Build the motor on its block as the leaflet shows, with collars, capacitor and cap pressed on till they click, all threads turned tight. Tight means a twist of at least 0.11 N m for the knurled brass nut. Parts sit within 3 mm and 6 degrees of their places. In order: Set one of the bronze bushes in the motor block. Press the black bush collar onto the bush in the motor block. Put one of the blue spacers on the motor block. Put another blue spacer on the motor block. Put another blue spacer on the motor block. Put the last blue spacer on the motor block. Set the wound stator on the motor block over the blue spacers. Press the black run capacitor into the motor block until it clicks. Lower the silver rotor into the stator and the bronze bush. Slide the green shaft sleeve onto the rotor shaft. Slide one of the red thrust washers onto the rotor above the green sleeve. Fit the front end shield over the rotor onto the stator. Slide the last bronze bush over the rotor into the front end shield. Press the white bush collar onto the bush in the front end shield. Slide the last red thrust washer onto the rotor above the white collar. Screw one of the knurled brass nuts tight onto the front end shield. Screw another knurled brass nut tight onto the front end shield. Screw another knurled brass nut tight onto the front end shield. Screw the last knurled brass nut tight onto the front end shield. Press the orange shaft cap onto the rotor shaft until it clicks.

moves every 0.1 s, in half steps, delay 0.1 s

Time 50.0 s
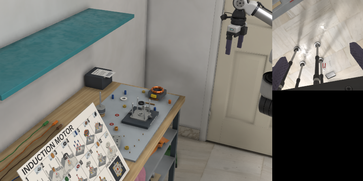C527 R622655655500600500564500577110e692638618

hold
R496500495
R490500487500500500460e503486491
R478500469501500502460e504468480
R466500452500500500460e497466484
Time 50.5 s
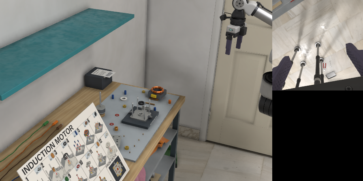C527 R619655651500600500564500577076e693635616

R453500435500500500460e488474495
R443500426500500500461e480488510
R441500420e472496519
R441500418e467496523
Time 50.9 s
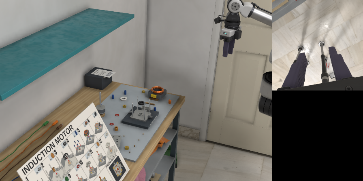C527 R608655637500600500564499577030e689631617

R440500416e460496527
R441500418e451500532
R441502418e445496532
R439502419e441486525
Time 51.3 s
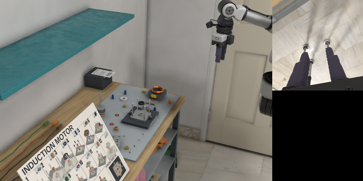C527 R595655620500600501564499577030e679630623

R443500424e442476516
R451500431498502501500e438492522
R463498449e446502523
R475500466e464500513
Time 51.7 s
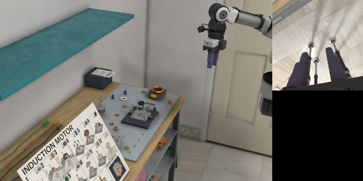C527 R585655605500600500565500576030e666627628

R488500481
R496500493
hold
hold
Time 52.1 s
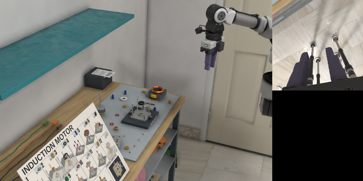C527 R583655603500600500565500576030e664627628

hold
B504498503
B513494512
B526488524
B538482535
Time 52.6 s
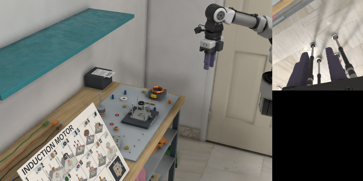C527 R580655604500600500563500578030e658627632

B548478543
B554476548
B557476550
B556476550
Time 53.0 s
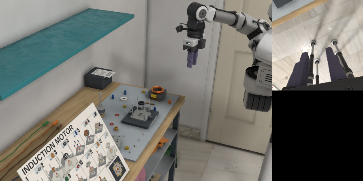C527 R558655610500600500552500585030e631627649

B551478546
B543481539
B533485530
B520490519
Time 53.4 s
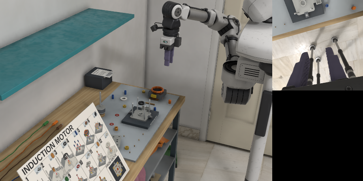C527 R536655613500600500541500591030e605627660

B508496508
hold
hold
hold
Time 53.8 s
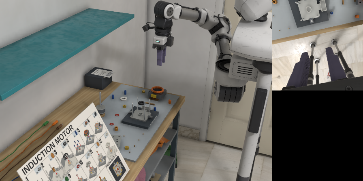C527 R533655613500600500539500592030e603627661

hold
hold
hold
R500502500
Re502496502
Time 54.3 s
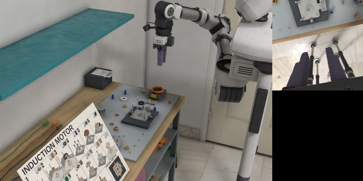C527 R532655613500600500539500592030e603627661

Re502490504
Re502484506
Re502482508
Re504480508
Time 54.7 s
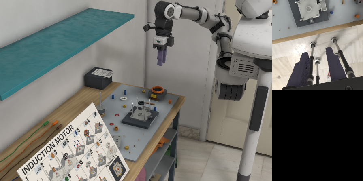C527 R532655613500600500539500592030e603624662

Re504478508
Re502478508
R500500500e502480508
R500500500e502484506
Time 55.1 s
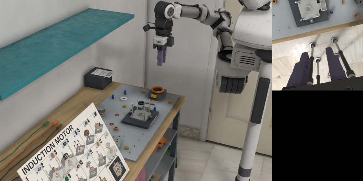C527 R532655613500600500539500592030e603619664

R500498500e502488502
hold
hold
R492522496
